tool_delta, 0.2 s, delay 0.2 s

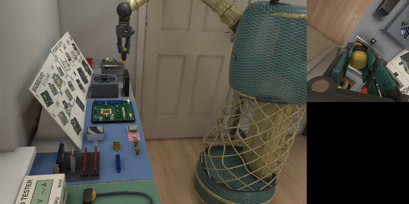R -148 438 1530, 1 100 1, -87 1 -50, 28. Base. Camera 638, 3 45 89, 100 -7 0

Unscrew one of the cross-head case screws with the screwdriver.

R499499492499500547472 B500500500
